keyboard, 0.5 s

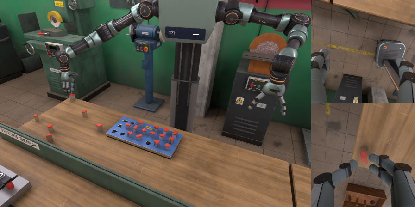R -581 649 1203, 0 100 0, -15 0 -99, 22, tips 0 -20 145, 12 19 146, -12 19 146. L 549 539 814, 0 100 0, -96 0 28, 126, tips 0 75 145, 12 -74 147, -12 -74 147. Base. Camera 730, 0 53 85, 100 0 0

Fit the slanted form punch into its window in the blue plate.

R> a3 f28 q1
